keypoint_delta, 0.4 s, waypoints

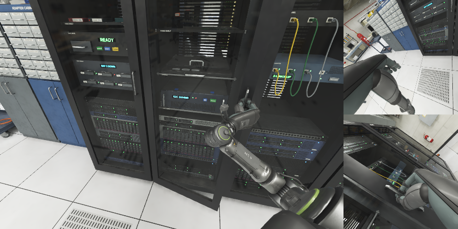R 324 315 618, 22 -9 97, 97 -6 -22, 0, tips 18 52 146, 25 62 149, 5 58 146, -15 56 143, -33 64 130. L -551 148 24, 0 100 0, 53 0 -85, 114, tips 18 13 147, 25 -124 148, 5 -124 149, -15 -125 145, -33 -123 122. Camera 1331, 0 53 85, 100 0 0

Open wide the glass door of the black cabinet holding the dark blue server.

R435500426531498494529499489t500504498i500498499m500500500r500499500l501500500 L499500500501501500501500500
